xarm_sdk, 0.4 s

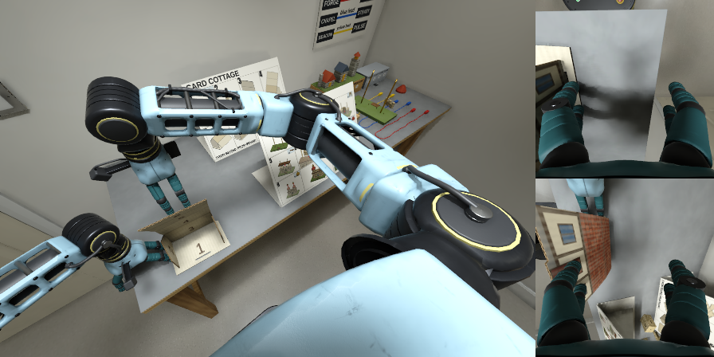R 480 -19 235, 21 0 -98, 98 -4 21, 112, tips 19 -65 131, 19 66 131, -19 66 131, -19 -66 132. L 444 141 14, 0 0 -100, 3 100 0, 112, tips 19 66 131, 19 -68 130, -19 -68 130, -19 66 131. Base. Camera 115 -44 610, 51 -36 -78, -58 -81 0
right.set_servo_cartesian([480.5, -19.0, 235.4, 167.6, -0.5, 87.6])
right.set_gripper_position(850)
right.move_thumb(18.5, -65.1, 131.3)
right.move_index(18.6, 66.2, 131.4)
right.move_middle(-18.6, 65.9, 130.8)
right.move_ring(-18.6, -65.6, 131.5)
left.set_servo_cartesian([443.8, 140.9, 14.1, 179.8, -0.2, 178.5])
left.set_gripper_position(850)
left.move_thumb(18.7, 65.7, 131.2)
left.move_index(18.6, -67.7, 130.4)
left.move_middle(-18.6, -68.4, 130.2)
left.move_ring(-18.6, 65.8, 131.1)
base.move(0.0, 0.0, 0.0)

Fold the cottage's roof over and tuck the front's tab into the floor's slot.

right.set_servo_cartesian([400.9, -15.8, 174.0, 167.3, -0.2, 87.6])
right.move_thumb(18.5, -66.4, 131.4)
right.move_index(18.6, 65.5, 131.5)
right.move_ring(-18.6, -65.7, 130.7)
left.set_servo_cartesian([443.6, 141.9, 10.7, 178.7, -0.3, 178.6])
left.move_thumb(18.7, 65.8, 131.1)
left.move_index(18.6, -63.3, 132.4)
left.move_middle(-18.6, -63.2, 132.2)
left.move_ring(-18.6, 66.2, 131.6)
